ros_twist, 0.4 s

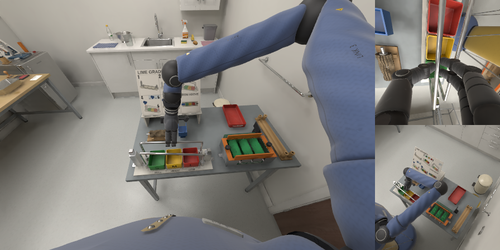R 512 136 187, -22 9 -97, -95 -26 19, 6, tips 0 -15 176, 15 14 178, -15 13 178. Base. Head 6 48. Camera 136 5 743, 67 7 -74, 10 -100 0

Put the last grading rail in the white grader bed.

twist: {linear: {x: -0.001, y: 0.000, z: -0.022}, angular: {x: 0.00, y: 0.00, z: 0.00}}
gripper: {position: 0.000}
thumb: {thumb_x: 0.000, thumb_y: 0.000, thumb_z: 0.000}
index: {index_x: 0.000, index_y: 0.000, index_z: 0.000}
middle: {middle_x: 0.000, middle_y: 0.000, middle_z: 0.000}
cmd_vel: {linear: {x: 0.000, y: 0.000}, angular: {z: 0.000}}
head: {pan: 0.00, tilt: 0.00}
